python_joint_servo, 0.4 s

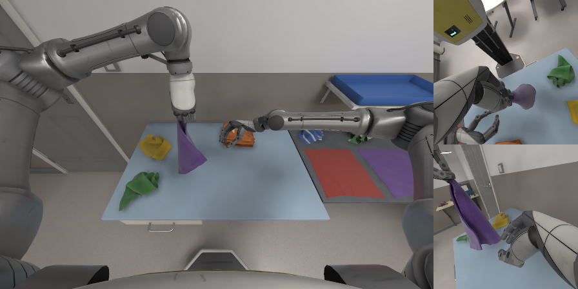R joints 70 60 -82 114 107 -20 28, 568 -40 1028, -43 58 -69, 80 60 1, 23, tips 16 32 133, 25 72 134, 6 72 134, -11 74 131. L joints 86 50 -56 117 115 -101 -81, 537 111 1194, 43 8 -90, 89 16 43, 0, tips 18 -48 134, 27 -57 137, 6 -47 133, -12 -51 131. Torso joints 802. Base. Head 0 48. Camera 135 -1 1499, 67 0 -75, 0 -100 0
right.servo_j([1.225, 1.044, -1.429, 1.988, 1.868, -0.357, 0.493])
right.gripper.move(0.023)
right.move_thumb(0.016, 0.032, 0.133)
right.move_index(0.025, 0.072, 0.134)
right.move_middle(0.006, 0.072, 0.134)
right.move_ring(-0.011, 0.074, 0.131)
left.servo_j([1.505, 0.879, -0.981, 2.035, 2.004, -1.765, -1.420])
left.gripper.move(0.000)
left.move_thumb(0.018, -0.048, 0.134)
left.move_index(0.027, -0.057, 0.137)
left.move_middle(0.006, -0.047, 0.133)
left.move_ring(-0.012, -0.051, 0.131)
torso.move(0.802)
base.move(0.000, 0.000, 0.000)
head.move(-0.001, 0.837)

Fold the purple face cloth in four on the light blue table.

right.servo_j([1.021, 1.017, -1.362, 2.119, 1.017, -0.333, 1.298])
right.gripper.move(0.030)
right.move_thumb(0.014, 0.027, 0.134)
right.move_index(0.025, 0.074, 0.135)
right.move_middle(0.006, 0.074, 0.136)
left.move_thumb(0.024, -0.086, 0.111)
left.move_index(0.018, -0.029, 0.123)
left.move_middle(0.005, -0.039, 0.128)
left.move_ring(-0.012, -0.052, 0.131)
